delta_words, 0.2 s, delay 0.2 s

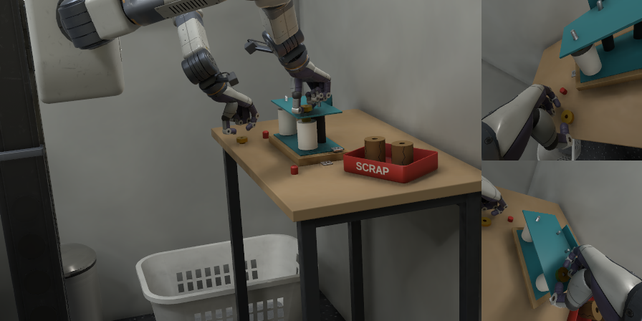R 124 426 1823, 0 100 0, 59 0 81, 19, tips 17 23 106, 17 71 107, 6 44 74, -10 40 66, -21 39 59. L -39 515 2021, 0 100 0, -75 0 -66, 22, tips 16 -21 106, 17 -72 108, 6 -44 74, -10 -40 66, -21 -39 60. Base. Camera 540, -2 28 96, 100 8 0

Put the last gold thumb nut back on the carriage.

R right 1 down 1 tipaway 0 close 5t500505500i500496501m500500499r500500500l500500500 L right 0 open 1t500500500i500500500m500500500r500500500l500500500 B500500500
